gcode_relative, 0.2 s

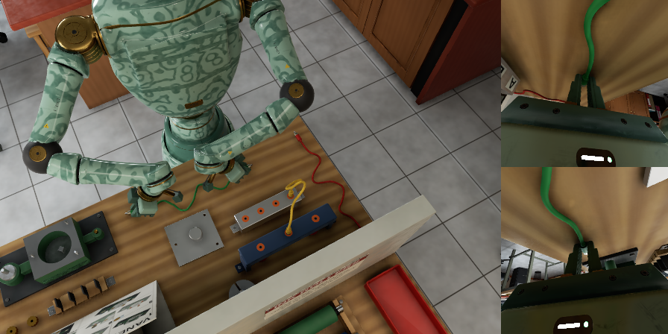R 406 -268 15, -6 -52 -85, 99 -12 0, 12. L 384 86 15, -13 51 -85, -97 -26 0, 12. Base. Camera 962 -78 1185, -44 14 -89, 34 94 -2

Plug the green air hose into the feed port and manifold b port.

T1 G91 G1 X0.0 Y0.0 Z0.0 A0.0 B0.0 C0.0 S0.3
T2 G91 G1 X0.0 Y0.0 Z0.0 A0.0 B0.0 C0.0 S0.4
